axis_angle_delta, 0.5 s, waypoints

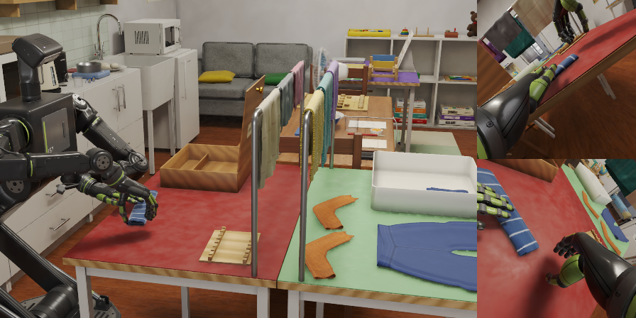R 470 -226 834, 0 0 -100, 76 65 0, 50, tips 15 14 125, 21 79 126, 4 80 125, -12 80 122, -27 82 109. L 336 -66 752, 48 -9 -87, -87 11 -48, 29, tips 56 -104 74, 27 -144 97, 4 -153 102, -17 -143 99, -40 -123 85. Base. Camera 1137 -1747 1527, -22 93 -30, 97 22 -1

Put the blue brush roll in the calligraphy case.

right position: 0.0 0.0 0.0; rotation: 0.01 -0.07 -1.00 0.3; thumb: 0.0 0.0 0.0; index: 0.0 0.0 0.0; middle: 0.0 0.0 0.0; ring: 0.0 0.1 0.0; little: 0.0 0.1 0.0
left position: 0.3 0.0 1.4; rotation: -0.45 -0.82 0.36 0.1; gripper: 2.9; thumb: 0.1 0.0 0.0; index: 0.0 0.2 0.1; middle: 0.0 0.1 0.1; ring: 0.0 0.0 0.0; little: 0.0 0.1 -0.1
base: 0.0 0.0 0.0
